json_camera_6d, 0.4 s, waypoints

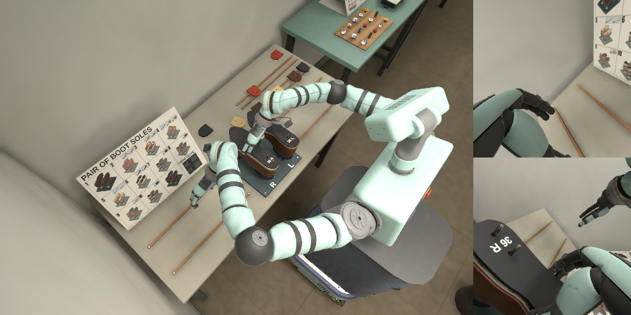R 63 -36 1121, -5 45 89, -67 65 -37, 52, tips 13 7 105, 18 71 106, 4 74 105. L -113 127 1004, -1 45 89, 67 -66 34, 67, tips 13 0 105, 17 -79 105, 4 -79 106. Base. Camera 1158, -1 -47 -88
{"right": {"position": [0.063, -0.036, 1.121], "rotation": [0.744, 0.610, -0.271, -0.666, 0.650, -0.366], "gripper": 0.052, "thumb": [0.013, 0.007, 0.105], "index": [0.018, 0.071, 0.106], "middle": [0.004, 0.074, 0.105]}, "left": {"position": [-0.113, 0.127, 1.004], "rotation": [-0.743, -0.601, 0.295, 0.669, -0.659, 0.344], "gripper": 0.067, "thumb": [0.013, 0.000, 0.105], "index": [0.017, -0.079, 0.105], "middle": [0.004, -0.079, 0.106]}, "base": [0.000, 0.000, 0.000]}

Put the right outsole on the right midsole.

{"right": {"position": [0.062, -0.035, 1.122], "rotation": [0.745, 0.604, -0.283, -0.666, 0.650, -0.366], "gripper": 0.038, "thumb": [0.013, 0.020, 0.103], "index": [0.018, 0.064, 0.105], "middle": [0.004, 0.068, 0.105]}, "left": {"position": [-0.113, 0.127, 1.004], "rotation": [-0.743, -0.601, 0.295, 0.669, -0.658, 0.345], "gripper": 0.067, "thumb": [0.013, 0.000, 0.105], "index": [0.017, -0.080, 0.105], "middle": [0.004, -0.079, 0.106]}, "base": [0.000, 0.000, 0.000]}
